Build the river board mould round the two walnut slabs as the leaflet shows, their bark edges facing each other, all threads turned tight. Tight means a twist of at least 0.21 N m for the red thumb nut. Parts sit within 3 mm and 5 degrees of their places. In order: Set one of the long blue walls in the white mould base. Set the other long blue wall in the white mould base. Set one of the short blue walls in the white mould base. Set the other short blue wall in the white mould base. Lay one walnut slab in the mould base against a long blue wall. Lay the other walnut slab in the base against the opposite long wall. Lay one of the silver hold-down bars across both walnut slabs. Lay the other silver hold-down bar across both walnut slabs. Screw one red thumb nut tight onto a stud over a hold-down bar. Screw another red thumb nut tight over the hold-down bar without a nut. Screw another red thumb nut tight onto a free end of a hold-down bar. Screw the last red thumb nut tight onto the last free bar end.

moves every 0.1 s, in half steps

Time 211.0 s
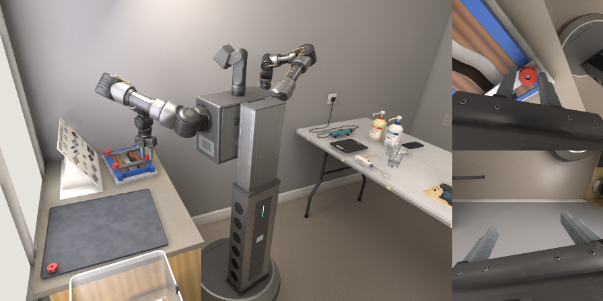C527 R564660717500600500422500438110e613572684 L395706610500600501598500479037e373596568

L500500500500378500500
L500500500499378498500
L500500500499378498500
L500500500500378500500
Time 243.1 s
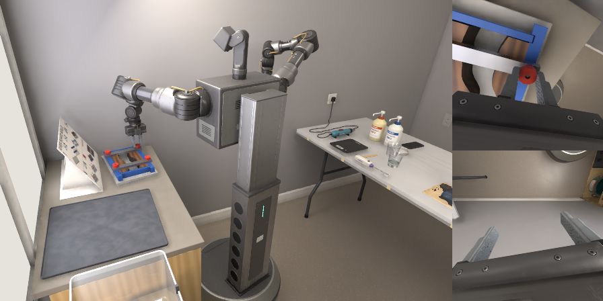C527 R564642717500600500422500438110e613554684 L372705645500600500587500550029e381604593

L500500500500622500500e498500501
L500500500500622500500e497504499
L500500500500622500500e497506499
L500500500500624500500
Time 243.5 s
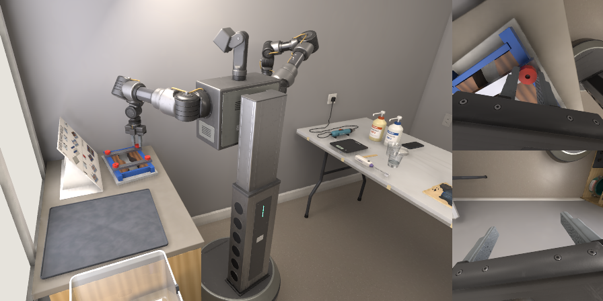C527 R564642717500600500422500438110e613555684 L372705645500600500595500470029e381604593

L500500500500622500500e499498503
L500500500500624500500
L500500500500622500500
L500500500500616500510
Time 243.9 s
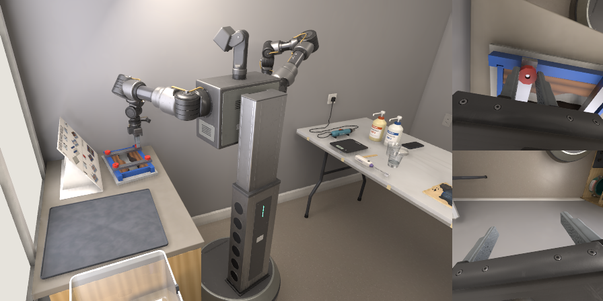C527 R564642717500600500422500438110e613554684 L372705645500600500542500409029e382602594

L500500500500572500508
L500500500500520500500
L500500500500452500500
L499500498500404500500
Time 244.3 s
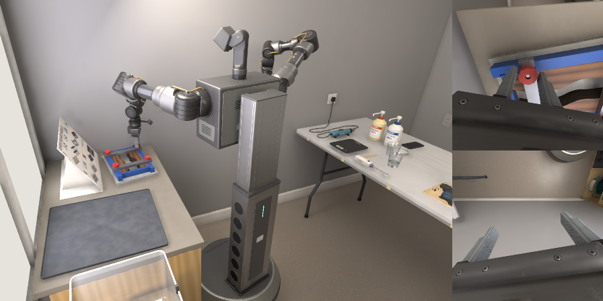C527 R564642717500600500422500438110e613554684 L372705645500600500523500403037e382601594

L499500498500376500500
L499500498500368500500
L500500500500370500500
L500500500500370500500
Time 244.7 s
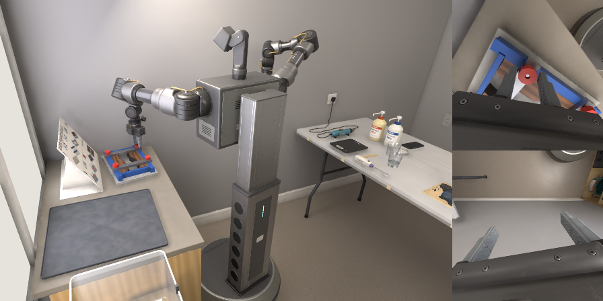C527 R564642717500600500422500438110e613554684 L372705645500600500588500453037e380606592

L500500500500368500500
L500500500500370500500
L500500500500370500500
L499500498500368500500e497516497
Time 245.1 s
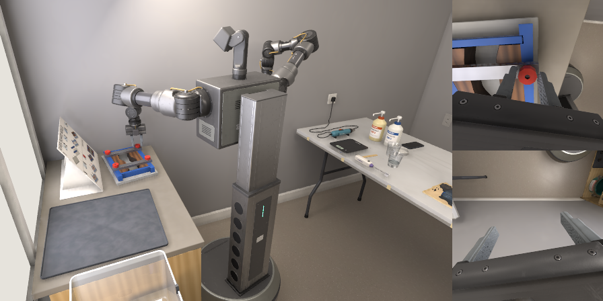C527 R564642717500600500422500438110e613554684 L372705645500600500592500540037e379612590

L499500498500370500500
L500498500500370500500e499500498
L500500500500370500500e500494504
L501500502500370500500
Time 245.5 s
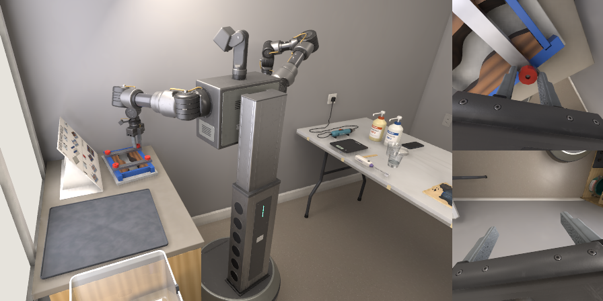C527 R564642717500600500422500438110e613554684 L372705645500600500528500596037e379613589

L500500500500370500500e500500500
L499500498500368500500e499498503
L500498500500370500500e500498504
L502500499500368500500e500502500
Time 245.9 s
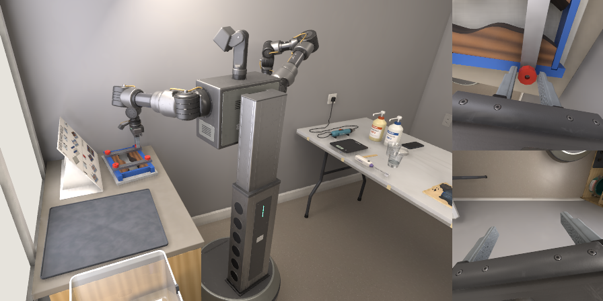C527 R564642717500600500422500438110e613554684 L372705645500600500443500582037e379613589

L500500500500370500500e501500502
L500500500500368500500e501500502
L500500500500368500500e502496504
L500500500500368500500e502496499
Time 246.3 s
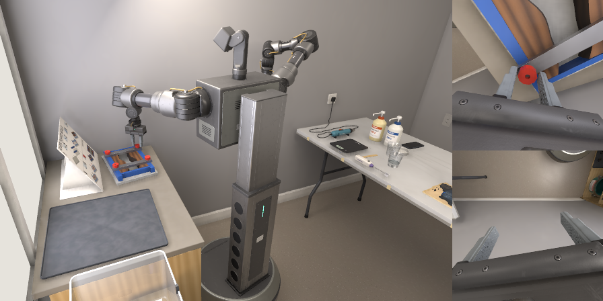C527 R564642717500600500422500438110e613554684 L372705645500600500400500508037e379613590

L500498500500368500500e501502502
L499500498500368500488e500502500
L499500498500368500500
L500500500502380499500e498512494
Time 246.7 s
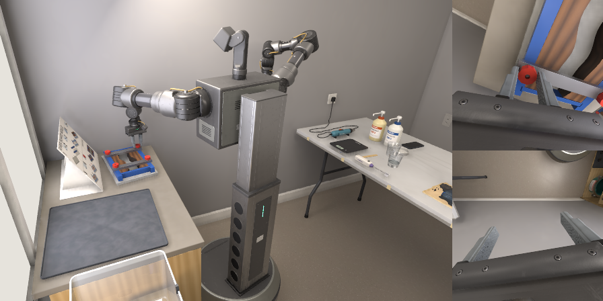C527 R564642717500600500422500438110e613554684 L372705645500600500431499428031e379613590

L500500500502420499500
L500500500500464500500
L500500500500492500492
hold
